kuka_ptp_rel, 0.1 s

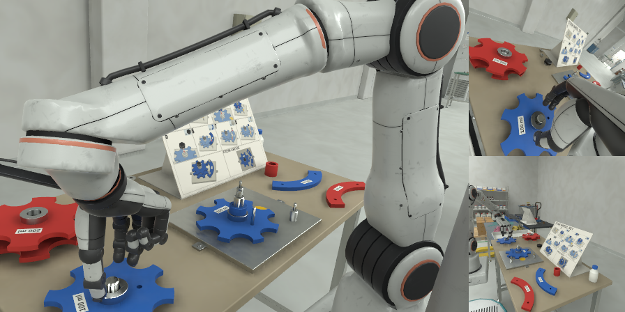R joints -66 7 108 -64 103 96, 353 341 72, 1 1 -100, 60 -80 0, 67, tips 22 22 177, 33 111 178, 9 111 178, -14 57 94, -30 55 85. Torso joints 384. Base. Camera -102 565 447, 66 -68 -33, -69 -71 10

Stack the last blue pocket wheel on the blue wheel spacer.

PTP_REL {A1 0.01, A2 0.37, A3 0.14, A4 0.24, A5 -0.59, A6 0.53}
GRIP(55.6)
